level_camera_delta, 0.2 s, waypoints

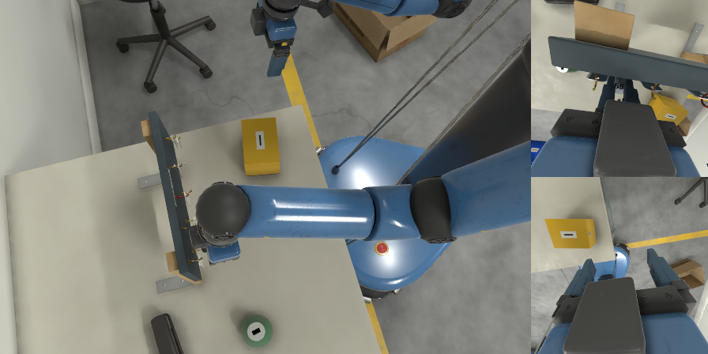R -3 786 538, -17 98 -4, -26 0 97, 94. L -99 802 133, -16 99 -4, -26 0 97, 19. Base. Camera 999, -1 95 31, 100 1 0

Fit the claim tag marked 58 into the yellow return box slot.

R500500500500500499500 L510497504500500500495 B500500500
